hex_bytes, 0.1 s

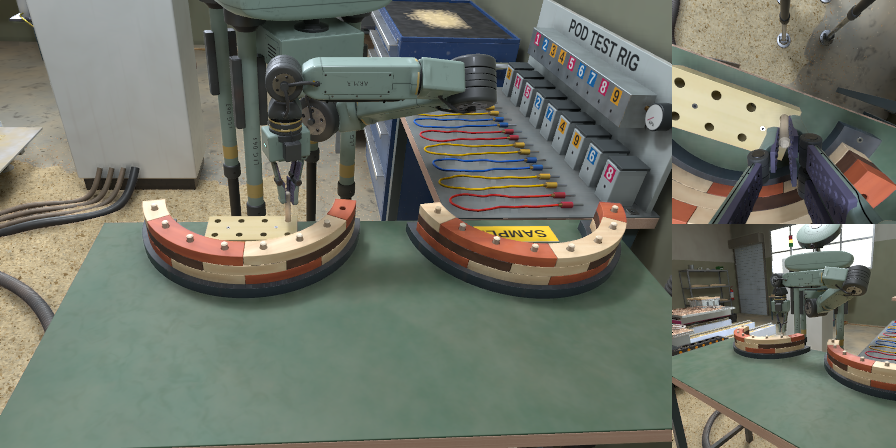R -82 562 903, 0 100 0, 92 0 40, 9. Base. Camera 636, 2 58 82, 100 -4 0

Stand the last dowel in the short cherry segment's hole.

800800759800800800FFF800800800
